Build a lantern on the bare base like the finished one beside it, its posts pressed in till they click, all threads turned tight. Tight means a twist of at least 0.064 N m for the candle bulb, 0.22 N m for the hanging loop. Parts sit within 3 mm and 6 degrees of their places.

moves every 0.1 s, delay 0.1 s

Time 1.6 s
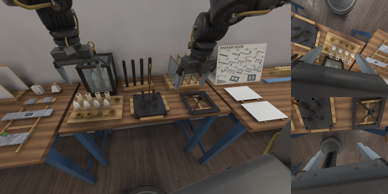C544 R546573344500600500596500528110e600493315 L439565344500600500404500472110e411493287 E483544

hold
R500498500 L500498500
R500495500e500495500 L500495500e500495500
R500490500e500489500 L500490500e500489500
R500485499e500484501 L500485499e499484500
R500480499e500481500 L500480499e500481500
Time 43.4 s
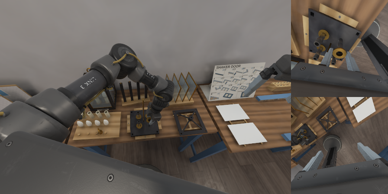C552 R597570306500600500597500475110e628490252 L505669333476597494525500403041e476562341 E514552

hold
L500511499
L500522499
L500527500e501526495
L500527501e500528494
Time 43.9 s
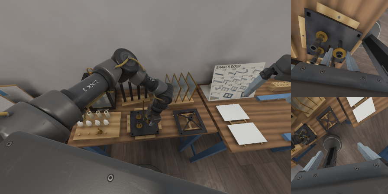C552 R597570306500600500597500475110e628490252 L505676333476597494525500403041e476568340 E514552

L500527500e501526493
L500525500
L500518500
L500509500e498511498
L500504500e496509499
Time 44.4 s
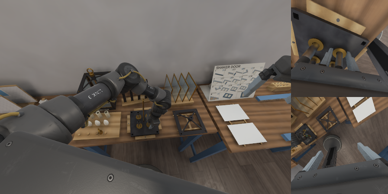C552 R597571306500600500597500475110e628491252 L505687333476597494525500403041e477579337 E514552

L499502500500500500513e498508499
hold
hold
hold
hold
hold
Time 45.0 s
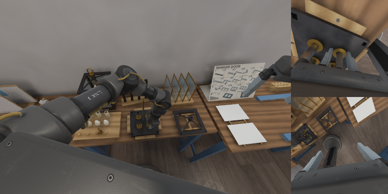C552 R597571306500600500597500475110e628491252 L505688333476597494525500403041e476581336 E514552

hold
hold
hold
hold
L500490500
L501478499500500500488
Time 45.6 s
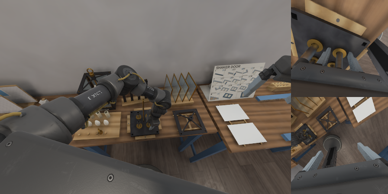C552 R597571306500600500597500475110e628491252 L505687333476597494525500403054e476580337 E514552

L507462499
L513451500
L510448511e503456507
L501454526e499455507
L487469541
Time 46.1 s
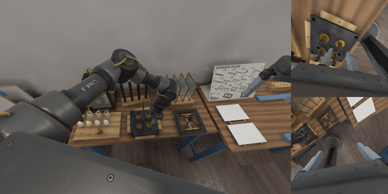C552 R597571306500600500597500475110e628491252 L509664338476597494524500403042e476561341 E514552

L474483552
L466495553500498497500
L461499549502497493500
L453502531504495490500
L448503508504493487500
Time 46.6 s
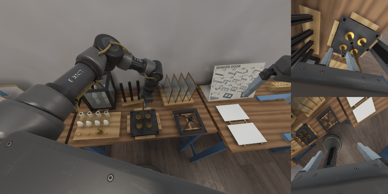C552 R597571306500600500597500475110e628491252 L491660361484599495529500404042e455555348 E514552

L447504486505491485500
L448504473506491484500
L448503473507491484500
L444502481507491485500
L440501490506492487500
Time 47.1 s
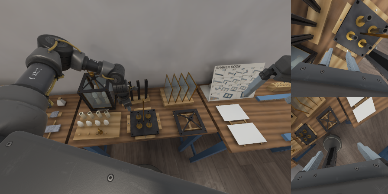C552 R597571306500600500597500475110e628491252 L463661353512599506544501410042e405557344 E514552

L439501497505494490500
L440502501503497494500
L443503502
L451506502
L462510502
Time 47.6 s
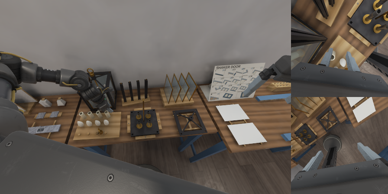C552 R597571306500600500597500475110e629491252 L434663353521597512548500412042e373558325 E514552

L479517501
L493520501
L499514500
L500505500500499500500
hold
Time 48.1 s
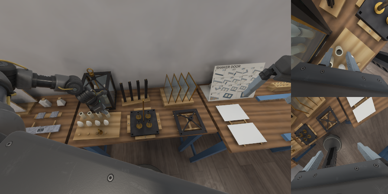C552 R597571306500600500597500475110e628491252 L428670353521597512549500413042e371562323 E514552

hold
L500518499
L500535499
L500532499
L500515501
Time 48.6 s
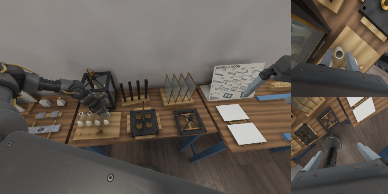C552 R597571306500600500597500475110e628491252 L428680353521597512549500413042e374568325 E514552

L501504500
hold
hold
L500500500500500500483
hold
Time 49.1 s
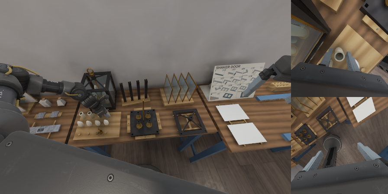C552 R597571306500600500597500475110e628491252 L428681353521597512549500413042e374568325 E514552

hold
hold
hold
hold
hold
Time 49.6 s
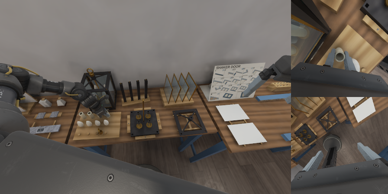C552 R597571306500600500597500475110e628491252 L428681353521597512549500413027e374568325 E514552

hold
L500490500
L502480498500501500500
L515472491500504500500
L530470483500508500500
L545472486500511500500
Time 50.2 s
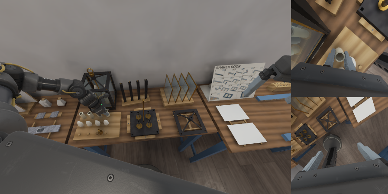C552 R597571306500600500597500475110e629491252 L432672351522597511546500411027e374564325 E514552

L555476493500514500500e532489528
L558478500499516500500e543488533
L558479503499517500500e545488531
L558479503500517500500e550487529
L557480502500516500500e550489525
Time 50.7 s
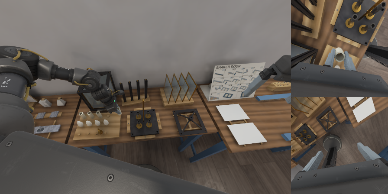C552 R597571306500600500597500475110e628490252 L460660348524597505520500402027e395557340 E514552

L552484502500513500500e547492520
L547489503500510500500e544493516
L538498503500508500500e536500511
L527507502500505500500e528506507
L514512501
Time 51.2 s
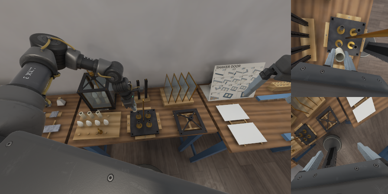C552 R597571306500600500597500475110e628491252 L484655349524597500500500400027e416556348 E514552

L504513500500501499500
L500509500
L499506499
L499502500
hold
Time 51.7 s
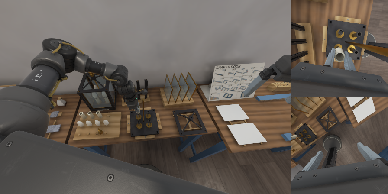C552 R597571306500600500597500475110e629491252 L487660349525597499498500400027e418559348 E514552

hold
hold
hold
L500501499
L500503499
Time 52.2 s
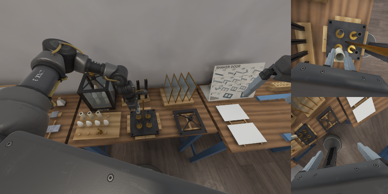C552 R597571306500600500597500475110e628491252 L487660350525597499498500400027e417559348 E514552

L500505500500500501500
L500506500
hold
hold
hold
